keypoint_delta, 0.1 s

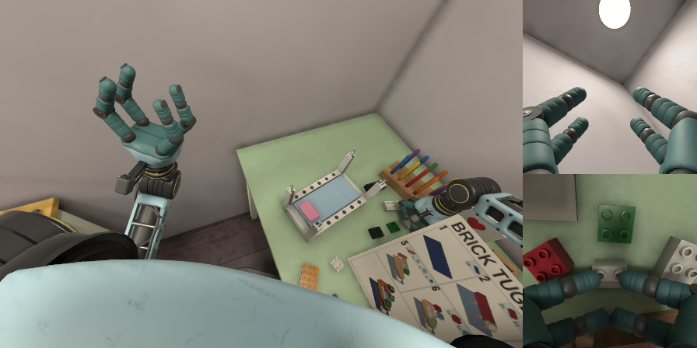R 489 641 203, 0 100 0, -37 0 93, 14, tips 19 -15 109, 19 15 109, -19 8 105, -19 -8 104. L -149 166 221, 30 -95 7, 93 27 -26, 46, tips 19 31 131, 19 -31 131, -19 -31 131, -19 31 131. Base. Head 14 59. Camera 655, 0 86 51, 100 0 0

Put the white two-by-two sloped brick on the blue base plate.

R500500500494499513505499487t500509494i500486490m500495497r500505497 L500500500505501499496499501t500501499i500500500m500500500r500500500 B500500500
